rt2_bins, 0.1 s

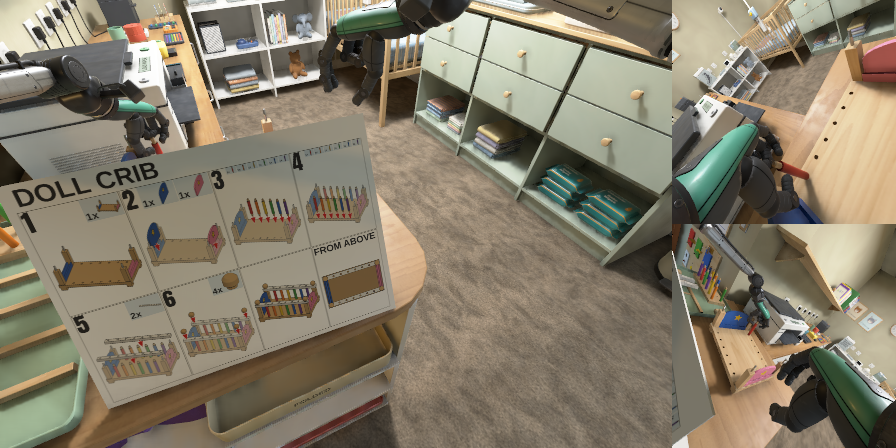R 653 107 259, 10 28 -96, 34 89 29, 34, tips 15 22 124, 24 71 125, 6 71 125, -10 40 66, -21 39 60. L 679 532 100, 2 2 -100, -100 -5 -2, 17, tips 17 -25 106, 17 -69 108, 6 -44 74, -10 -41 65, -21 -39 58. Base. Head 11 34. Camera 170 18 456, 68 16 -71, 19 -98 -4

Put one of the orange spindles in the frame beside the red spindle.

0 128 128 128 128 128 128 166 128 128 128 128 128 128 128 128 128 128 128 128 128 128 128 128 128 145 128 128 128 209 128 128 128 128 128 128 128 128 128 128 128 128 128 128 128 128 128 128 128 128
